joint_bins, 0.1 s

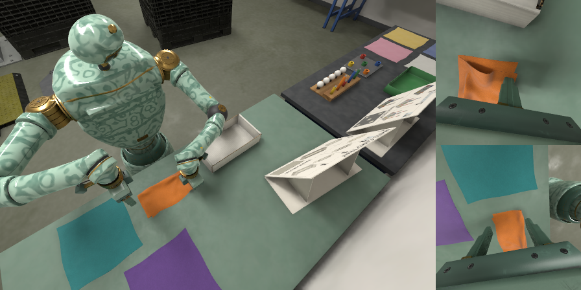R joints 111 41 -88 112 136 -116 20, 477 -162 143, 0 0 -100, -100 1 0, 70. L joints 79 17 -68 89 111 -129 21, 534 63 15, 0 1 -100, 100 0 0, 0. Torso joints 215. Base. Camera 871 -67 818, -45 35 -82, 61 79 0

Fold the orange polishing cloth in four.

128 128 128 128 128 128 128 163 128 129 128 129 129 128 128 0 128 128 128 128
